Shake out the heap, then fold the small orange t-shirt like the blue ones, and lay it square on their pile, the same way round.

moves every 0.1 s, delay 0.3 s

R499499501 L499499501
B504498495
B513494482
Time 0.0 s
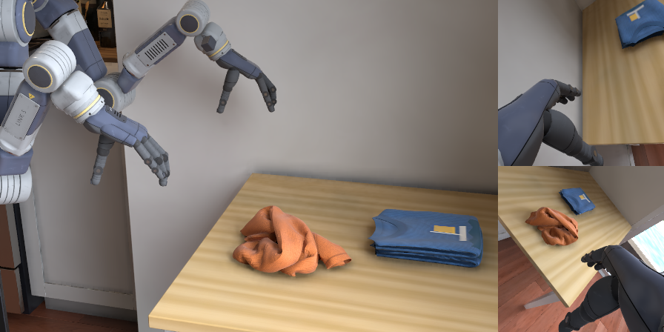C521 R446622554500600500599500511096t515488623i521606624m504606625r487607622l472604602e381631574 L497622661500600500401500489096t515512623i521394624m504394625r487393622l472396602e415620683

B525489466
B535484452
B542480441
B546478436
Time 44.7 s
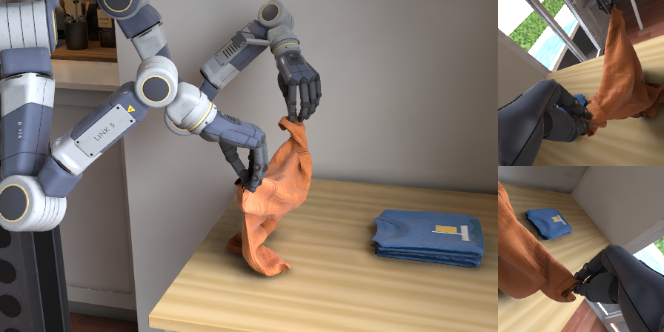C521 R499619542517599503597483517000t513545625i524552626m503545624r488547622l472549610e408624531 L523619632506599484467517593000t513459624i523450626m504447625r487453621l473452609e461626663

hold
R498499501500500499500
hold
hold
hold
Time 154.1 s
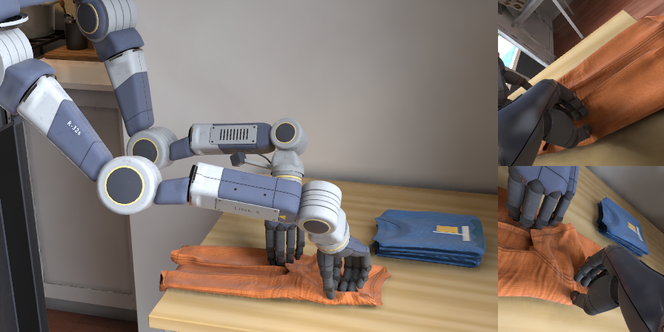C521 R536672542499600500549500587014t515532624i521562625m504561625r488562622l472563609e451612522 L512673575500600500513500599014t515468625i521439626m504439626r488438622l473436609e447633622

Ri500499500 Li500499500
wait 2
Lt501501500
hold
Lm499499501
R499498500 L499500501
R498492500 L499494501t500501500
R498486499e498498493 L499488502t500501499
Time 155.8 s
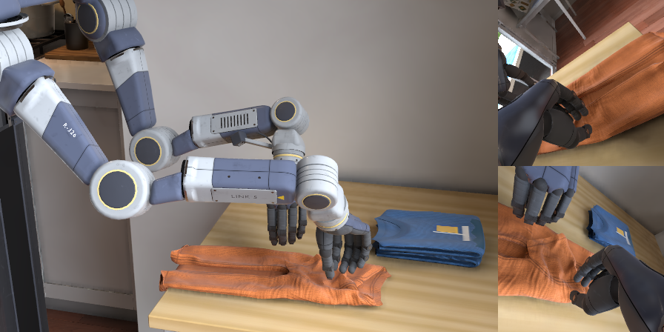C521 R536660540500600500551499586014t515532624i521561625m504561625r488562622l472563609e449612518 L513661576500600499510501600014t515468624i521439626m504438625r488438622l473436609e449632620

R499488492502513498500 L524487499498485499500
R499489491501513498500 L527488499498485499500
R500489491501513498500 L529488499497485499500
R499489491502513498500 L530488499497485499500
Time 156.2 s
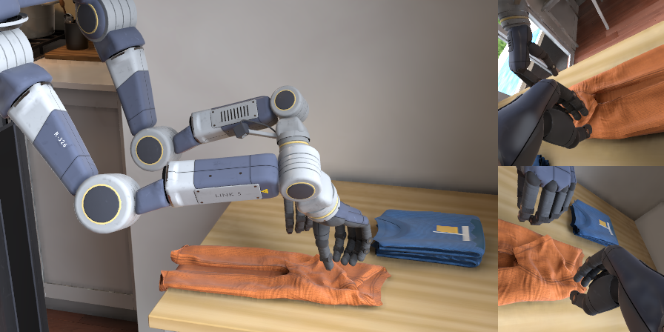C521 R536654537504600503567496574014t515532624i521561625m504561625r488562622l472563609e444617516 L520655576501600495487505599013t515467624i521439626m504438625r488438622l473436609e449632619

R499490491502513498500 L530489498498485499500
R499491491501513498500 L529490498498485499500
R499492491501513498500i500501500 L526490498497485498500
R500492493502513498500 L523491499497485498500
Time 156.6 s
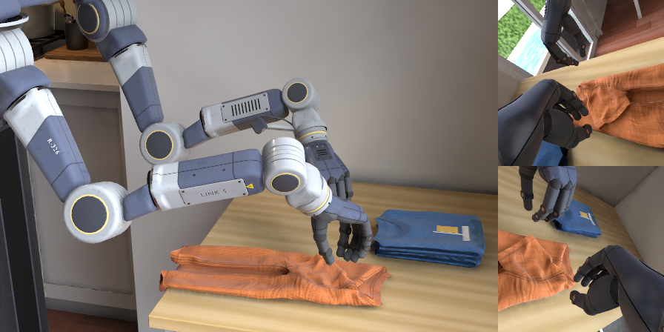C521 R536650533507600504581492559014t515532624i521561625m504561625r488562622l472563609e439621516 L534650575504600492465508593013t515467624i521439626m504438625r488438622l473436609e455628617

R499493495502513498500 L518493499498485499500e502494492
R499495496501511498500 L513494499498487499500
R499497498500506499500 L506497500498493499500
hold
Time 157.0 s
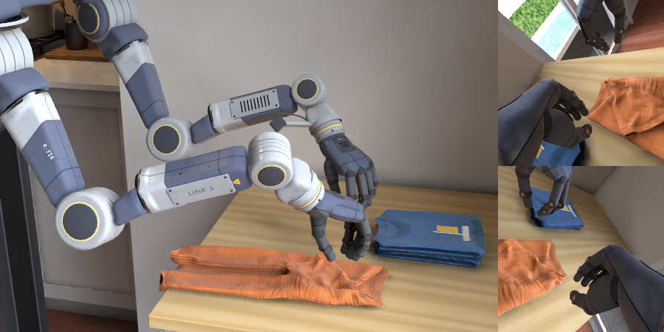C521 R537646529511599505591488541014t515532624i521562625m504561625r488562622l472563609e436624516 L546647574507599490444512582013t515467624i521439626m504438625r488438622l473436609e459625614

hold
hold
R500506506502495497500t500504500i500495500m500496500r500494500l500494500 L499505496498505498500t500495500i500506500m500505500r500506500l500505500
R502512512503490494500 L500512491495509496500
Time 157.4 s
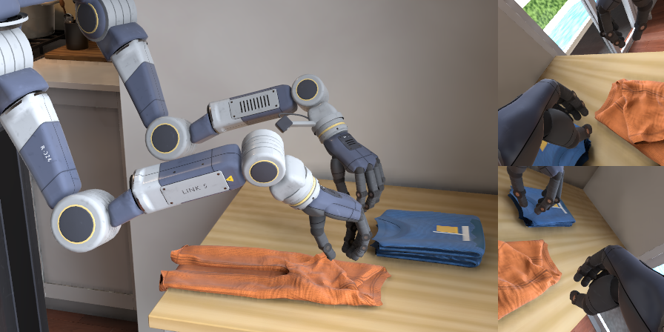C521 R536645528513599505593486533014t515532624i521562625m504561625r488562622l472563609e434625517 L549646574509599488437514576013t515467624i521439626m504438625r488438622l473436609e458624612

R504517516504489493500t500504500i500494500m500495500r500494500l500494500 L501517488493511496500t500495500i500506500m500505500r500506500l500505500
R505520519504489493500t499504500i500494500m500495500r500494500l500494500 L502520486492511496500t500495500i500506500m500505500r500506499l500505500
R506522520504489493500t499504500i500494500m500495500r500495500 L503522485492511496500m500505500l500505500
R505523519504489493500t500504500m500495500 L502522485493511496500t500495500i500504499m500505500r500503500l500505500
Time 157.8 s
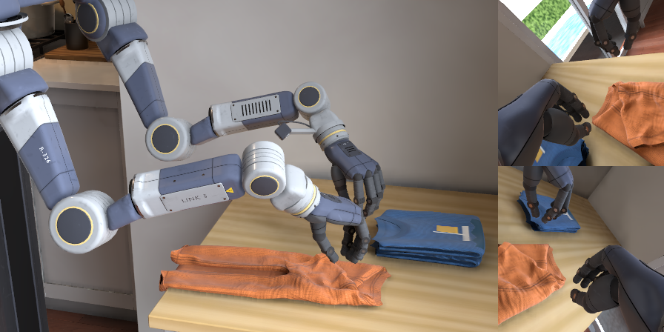C521 R538649532518598509589480542007t516535624i521557626m504558625r487557622l472558609e433626518 L549649571511598483445520581005t515463624i521444626m504443625r488443622l473440609e458625613

R503522515504489493500t500504500 L501520488493511496500t500495498i500505498m500501499
R502520511504490493500t500501500i500498499m501500500 L499520491494510496500t501486495i499509497m500503499
R501518508502494495500t501508497i499494498m500498499 L499518494496506497500t500494498i499505499m500501500
R500517506t502518493i499489496m500495498 L498517496t500497499i499504499m500501500
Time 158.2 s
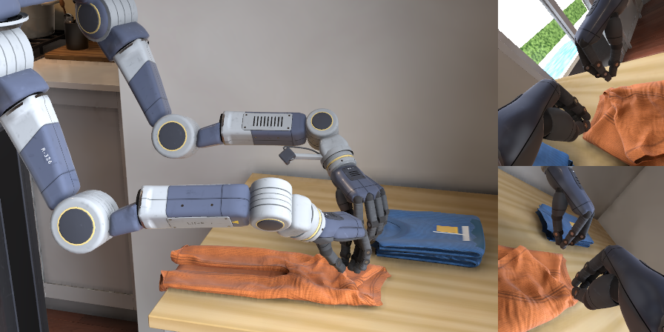C521 R541659540525595519578468554000t515540624i521552626m504552625r487551622l472553610e433627520 L550659563512595470461532586000t515459625i521448626m504449625r488448622l473446609e461624615

R500516504t503520491i499488495m500494497 L498516498t501497499
R500514503500500500500t502510496i499493497m500498499 L498514499i500502499
R499511502t501501500i499496499m500501500r500496500l500497500 L498511499500500500500i500503499
R499507501t502510496i499490496m501498499l500496500 L498507499i500504499r500502500l500501500
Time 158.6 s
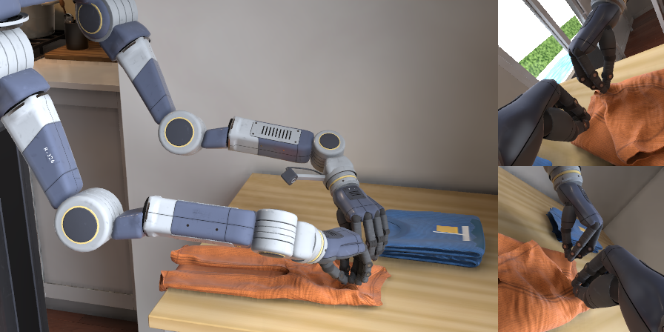C521 R542668543529593524572463559000t514543623i521551626m504549625r487551622l472553610e434627522 L550668560513593465469538587000t514459624i521449626m504449625r488449622l473447609e464622616

R499503500t504522490i499484493m501495497 L499503501t502485495i499510497m500503499r500504500l500504500
Rt504527487i498482492m501493497 Lt504475489i498515493m500505497
R498499498 L500500503t504471486i498518492m500506497
R498499497 L500499504t505472486m501507496
